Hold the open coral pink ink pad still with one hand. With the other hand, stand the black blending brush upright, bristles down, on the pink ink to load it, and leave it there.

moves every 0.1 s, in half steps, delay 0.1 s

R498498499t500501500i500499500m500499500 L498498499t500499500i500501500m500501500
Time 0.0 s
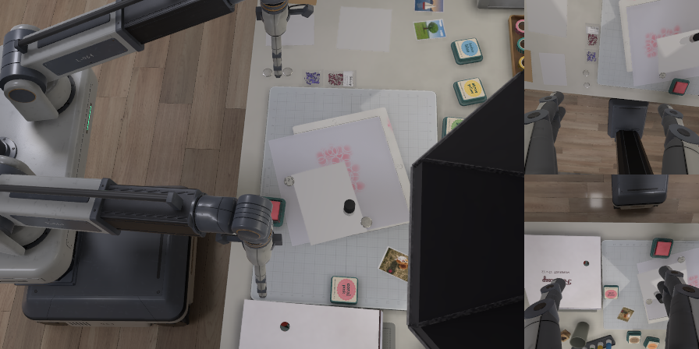C566 R478833349500600500502500600126t500425646i512574647m488574647e454777354 L487820475500600500498500400126t500575645i512426647m488426647e464766473

R497500503502504499500t500509500i500491500m500491500 L500500492501500498500t500491500i500509500m500509500
R497506510507510498500t500512500i500488500m500488500 L508504481499500496500t500488500i500512500m500512500
R497514516513518500500t500511499i500489499m500489499 L514512467498502493500t500489500i500511500m500511500
R497520522517524499500t500508499i500490499m500490499 L521518452499502489500t500492500i500511500m500511500
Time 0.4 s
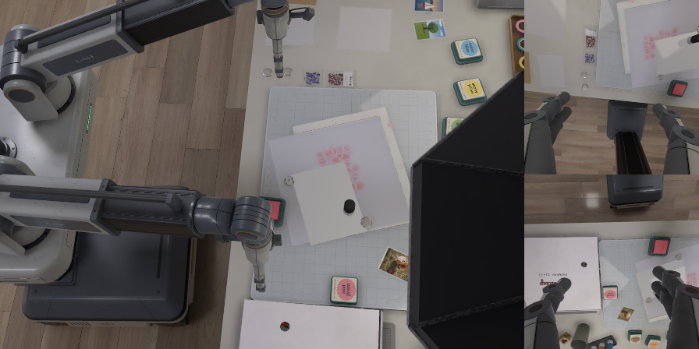C566 R478835351500600505509495599108t500437646i512562647m488562647e454779353 L489822471503600500498500400109t500564646i512438647m488438647e464768470

R496524526519528499500t500506500i500489500m500489500 L525522445499502489500t500494500i500511500m500511500
R494524525521530500500t500506500i500488500m500488500 L526522443497504489500t500494500i500511500m500511500
R496524526520530502500t500506500i500488500m500488500 L525524445498504487500t500494500i500511500m500511500
R496526526522530503500t500507500i500489500m500489500 L525524445498502487500t500493500i500511500m500511500
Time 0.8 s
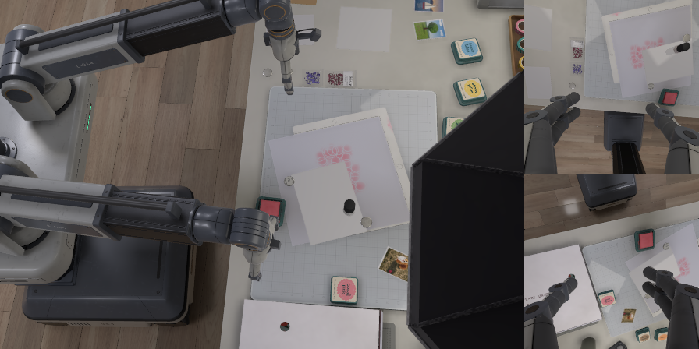C566 R477840357503598519531481593086t500445646i512548647m488548647e452785351 L495827459511599498496499400088t500556646i512451647m488451647e464773460

R496526526522530503500t500508500i500495500m500495500 L526524443498502487500t500492500i500511500m500511500
R494526525522528504500t500509500i500496500m500496500 L525524445500502487500t500492500i500511500m500511500
R496526526521528506500t500509500 L525524445500502487500t500491500i500512500m500512500
R496526526521528506500t500500501i500496500m500496500 L525526445498502487500t500491500i500505500m500505500
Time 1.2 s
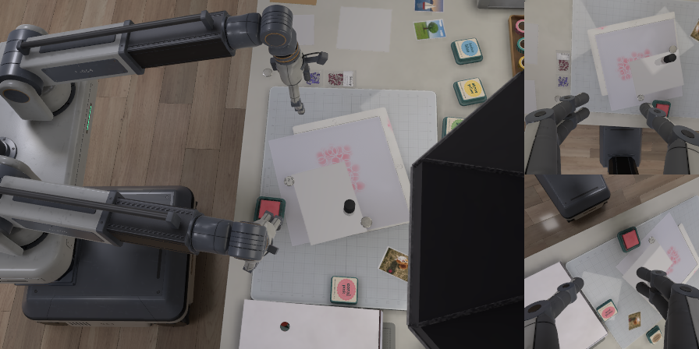C566 R477846362505595532548470582072t500453646i512542647m488542647e450790349 L501832448519598498494499400068t500548646i512462647m488462647e465777453

R496526526522528509500t500508499i500489499m500489499 L525526445498502487500t500491500i500505500m500505500
R496526526522528509500t500500499i500499500m500499500 L525526445497504489500t500489500i500503500m500503500
R496528526522526509500t500510499i500495500m500495500 L525528447499504489500t500498499i500503499m500503499
R496528526522526511500t500501500i500505500m500505500 L525528447500502487500t500490498i500510498m500510498
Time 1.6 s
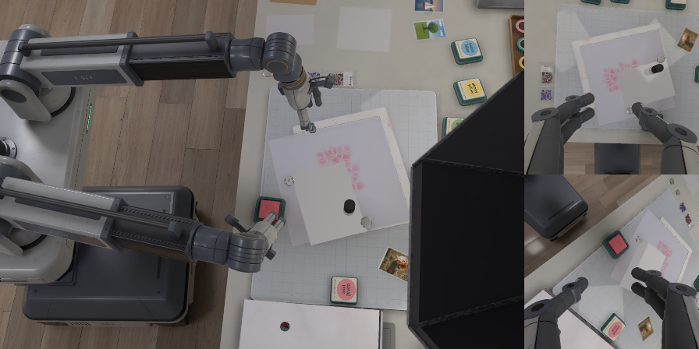C566 R477853369507588547568461562060t500459645i512536646m488536646e448800347 L507840434528596496492498400049t500535646i512469647m488469647e466785441

R497528524522526511500i500504500m500504500 L525528447498502487500t500497499i500502499m500502499
R495528524523524513500t500497500 L525528447498502487500t500489498i500506499m500506499
R495528524523524513500 L523530446500502487500t500500501i500496501m500496501
R497528524523524515500 L522532448500502487500t500501501
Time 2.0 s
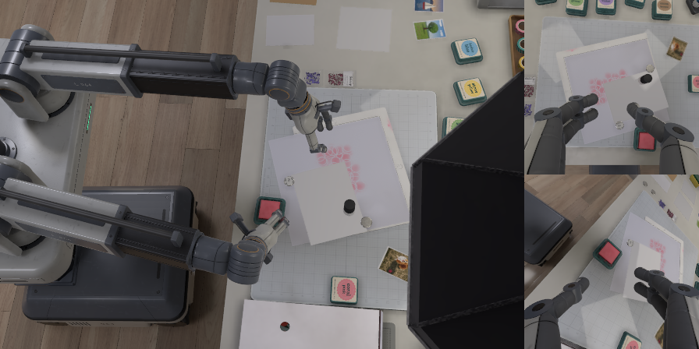C566 R476859374509581558580460544063t500459645i512540646m488540646e447807345 L512846424535593495490498400037t500528644i512474646m488474646e467790434

R497528524523522515500 L524532449498504487500i500496501m500496501
R497530524523522515500 L523534451498504487500
R496530522524522518500 L524534449500502487500
R496530522524522518500 L523536451500502487500
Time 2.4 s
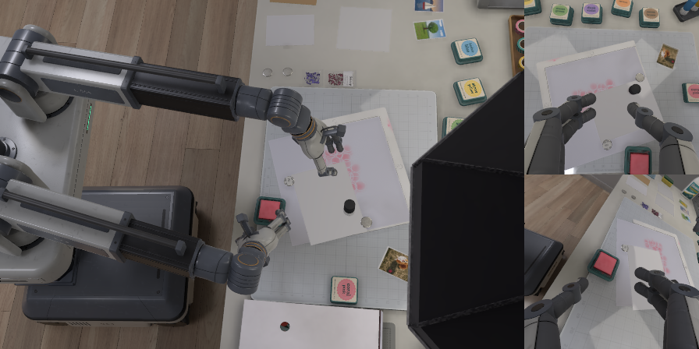C566 R476866380511570571592465520064t500459645i512540646m488540646e446820344 L519854411544589493488499401043t500531645i512470647m488470647e468800423

R497532522524520518500 L521538452500502487500
R497532522523518520500 L520538454500502487500
R498530520521516519500 L520538456499502489500
R497528518520514517500 L518536462499502489500
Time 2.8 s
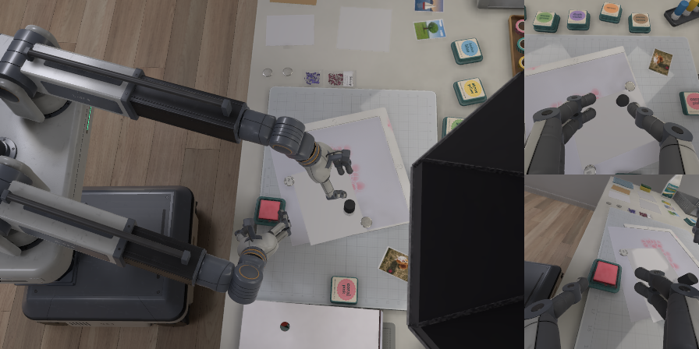C566 R476873385513558580597477501064t500459645i512540646m488540646e445832343 L524863401552585493486500401043t500531645i512470647m488470647e469810415

R496524513516512515500 L514532469499502491500
R497518510513510512500 L509524476499502491500
R498510508510506507500 L507516485
R498504506505504504500 L502506492
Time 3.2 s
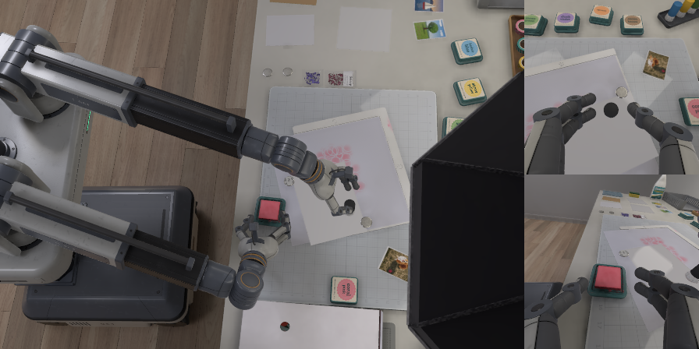C566 R476877387514551585599486492064t500459645i512540646m488540646e445838343 L527869396556582491485500401043t500531645i512470647m488470647e469816411

R498502501501502502500 L499502498501500498500
R498498501
hold
hold
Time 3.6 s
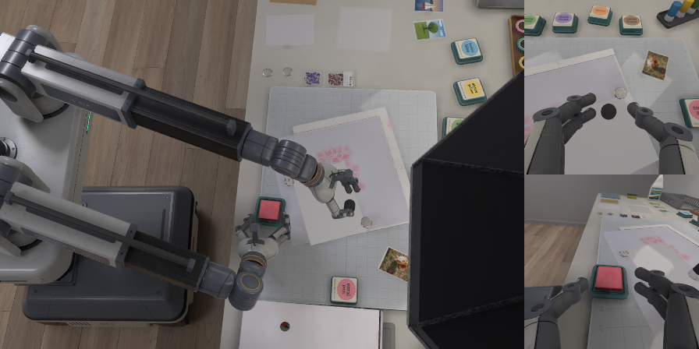C566 R476878387514550585599487491064t500459645i512540646m488540646e444840342 L527870395557582492485500401043t500531645i512470647m488470647e469817410

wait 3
R498494501 L498494501
L498492501
L498494501
hold
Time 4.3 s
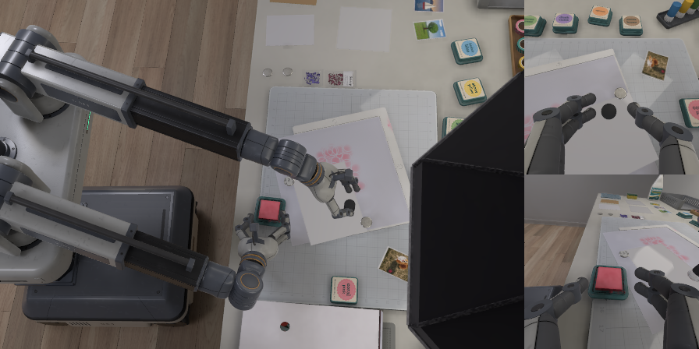C566 R476878387514550585599487491064t500459645i512540646m488540646e444840343 L527870395557582492485500401043t500531645i512470647m488470647e469817410

hold
R497504510 L497508503
R497512518 L494520506
R497522518500498500500 L494532505
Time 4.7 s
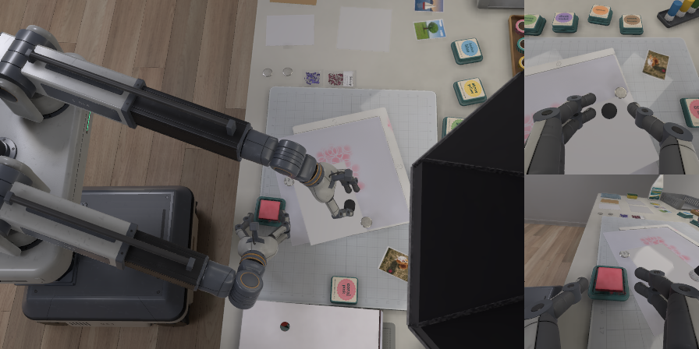C566 R475879389514550585599487491064t500459645i512540646m488540646e444841344 L526872396557582492485500401043t500531645i512470647m488470647e469819410

R498530512 L497538503
R498532506 L498536501
R499526502 L498530501t500496500i500504500m500504500
R498516501 L498518499t500488500i500512500m500512500
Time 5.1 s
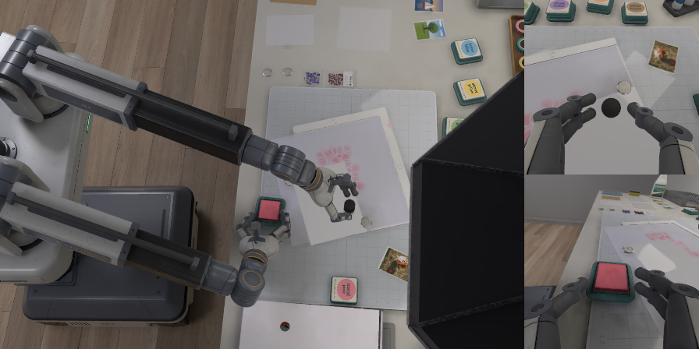C566 R475886391513550586599488492064t500459645i512540646m488540646e445847345 L526880396557582492485500401042t500530645i512471647m488471647e468826411

R498508501t500501500 L498510501t500488500i500512500m500512500
R498504499t500504500i500497500m500497500 L498502501
R498504499t500505500i500496500m500496500 Lt500496499i500503499m500503499
Lt500496498i500503499m500503499
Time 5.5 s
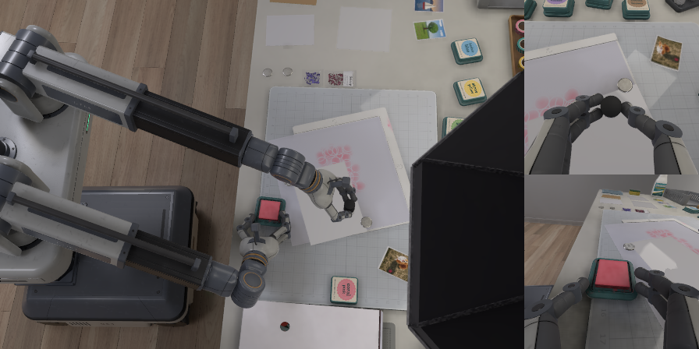C566 R475887391513550586599488492063t500460645i512539646m488541646e445848345 L526882396557582492485500401022t500520646i512481647m488481647e468827411

Rt500505500i500497500m500495500 Lt500494498i500504499m500504499
Rm500494500
Lt500495499
Rt500503500m500495500 L499496502
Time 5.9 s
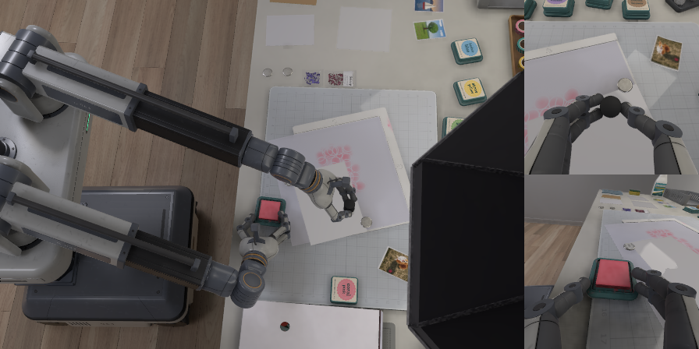C566 R475887391513550586599488492060t500461645i512536646m488541646e445848345 L526882396557582492485500401021t500519645i512481647m488481647e468827411

L494488505
Rt500502500i500501500 L486478512
Rm500496500 L468472528
L450474541
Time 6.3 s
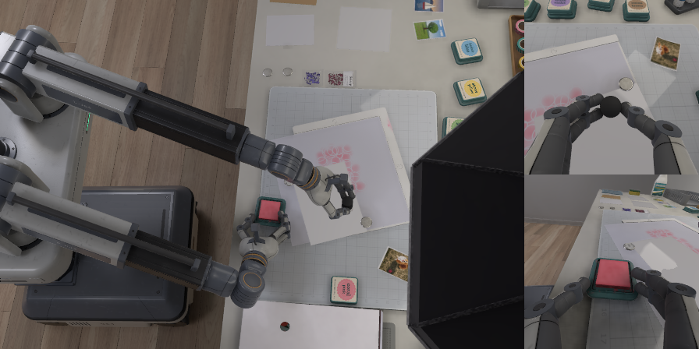C566 R475887391513550586599488492060t500461645i512536646m488541646e445848345 L524879398557582492485500401021t500519646i512481647m488481647e467826412

L433480542
L424484537
L418488527
Rm500495500 L415492518
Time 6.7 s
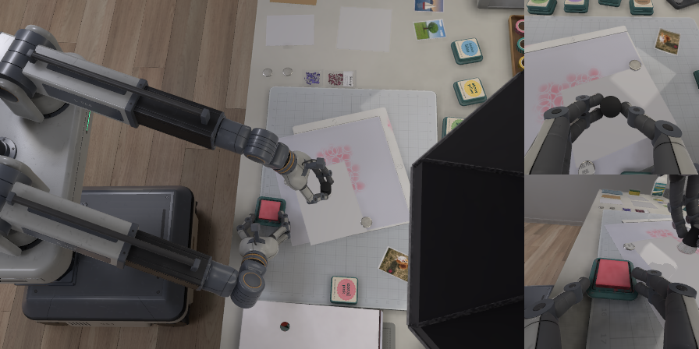C566 R475887391513550586599488492061t500461645i512536646m488541646e445848345 L509875407557582491485500401021t500519646i512481647m488481647e454822420

L415494504
L414494493
L418498481
L423502472
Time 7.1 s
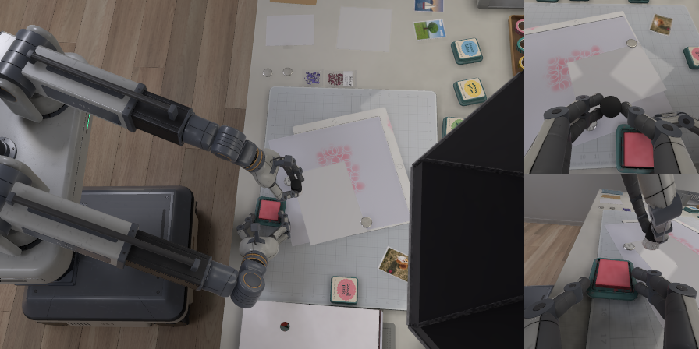C566 R475887391513550586599488492061t500461645i512536646m488541646e445848345 L489874406557582491485500401021t500519646i512481647m488481647e432821421

L435506468
L445510467
L461514471
L473518477
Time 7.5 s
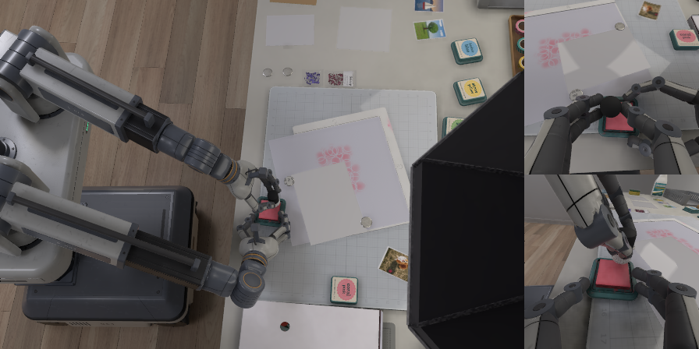C566 R475887391513550586599488492061t500461645i512536646m488541646e445848345 L478876400557582492485500401021t500519646i512481647m488481647e422822418

L487514488
L495508496
hold
hold
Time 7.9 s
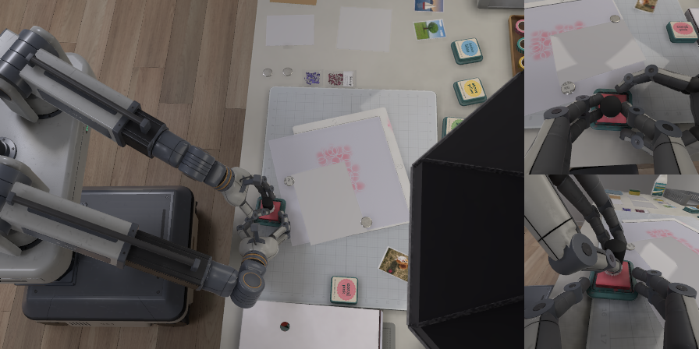C566 R475887391513550586599488492061t500461645i512536646m488541646e445848345 L475878398557582492485500401021t500519646i512481647m488481647e419824415

Lt500497499i500503499m500503499
Lt500499500i500501500m500501500
Lt500501500i500499500m500499500
L500498500t500502500i500498500m500498500
L499488502t500503500i500496500m500496500
L499474502t500504500i500495500m500495500
L500456506t500506500i500495500m500495500
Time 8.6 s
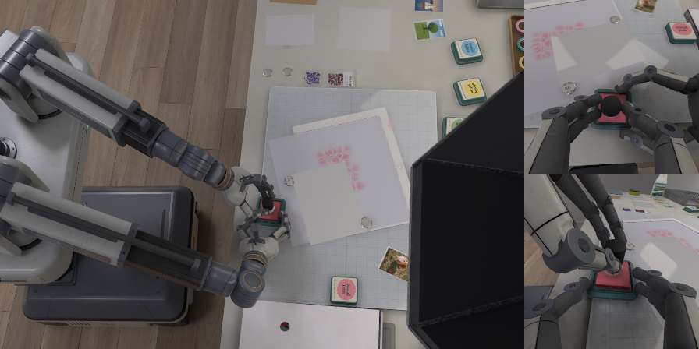C566 R475887391513550586599488492061t500461645i512536646m488541646e445848345 L475877398557582492485500401027t500522646i512478647m488478647e419823415

R500502500 L501440511t500503500i500498500m500498500
R500492500t500501500i500501500m500496500 L499432518t500510500i500491500m500491500
R499478498t500498500i500504500m500500501 L499430525t500517500i500483500m500483500
R495456490t500488500i500514500m500510500 L499432531t500516500i500484500m500484500
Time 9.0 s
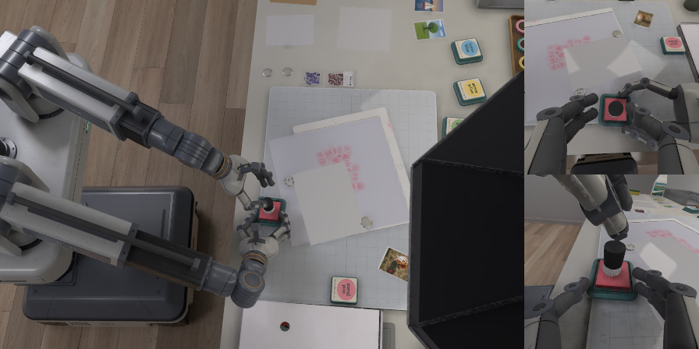C566 R475885391513550586599488492060t500461645i512537646m488539647e445846345 L475863401557582492485500401049t500534646i512468647m488468647e419811419

R490438478t500485500i500516500m500514500 L499438539
R483436459 L498448541
R476444447 L497460537
R479460452 L498474527
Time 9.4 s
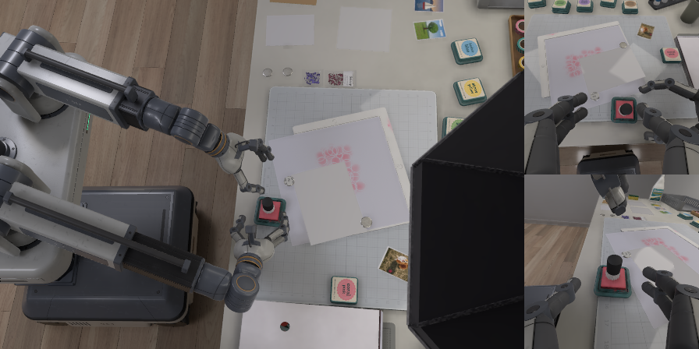C566 R472873383514550585599487492089t500447645i512552646m488552647e441836339 L475852409557582491485500401068t500543646i512458647m488458647e418803425

R485476468 L499484516
R492490485 L500492508
hold
hold
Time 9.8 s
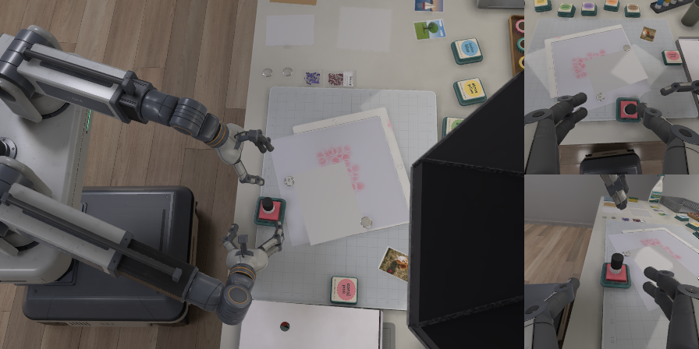C566 R470870378513550586599487492090t500446645i512553646m488552647e440833335 L475850412557582492485500401069t500544646i512458647m488458647e418801427

hold
hold
hold
hold
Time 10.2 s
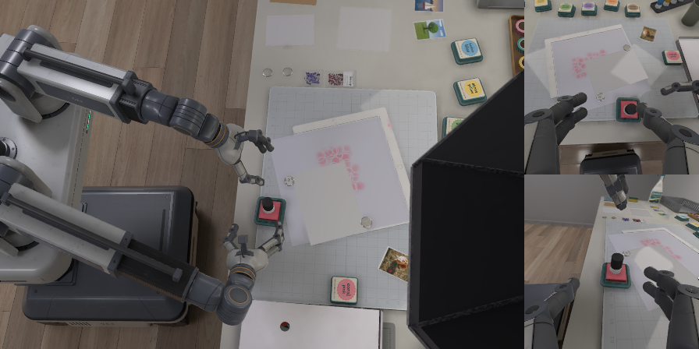C566 R470870378513550586599488492090t500446645i512553646m488552647e440833335 L475850412557582492485500401069t500544646i512458647m488458647e418801427

hold
R498498499
hold
hold
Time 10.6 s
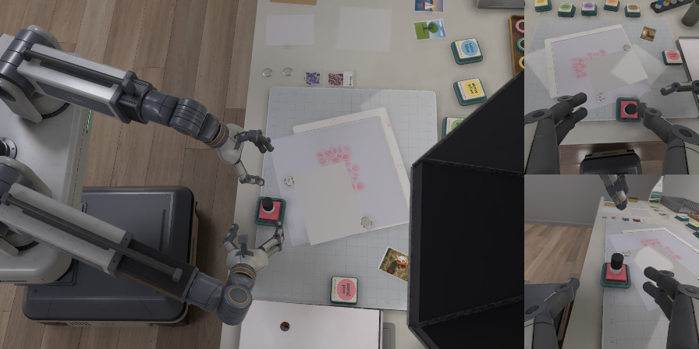C566 R470870378513550586599487492090t500446645i512553646m488552647e440833335 L475850412557582492485500401069t500544646i512458647m488458647e418801427

done
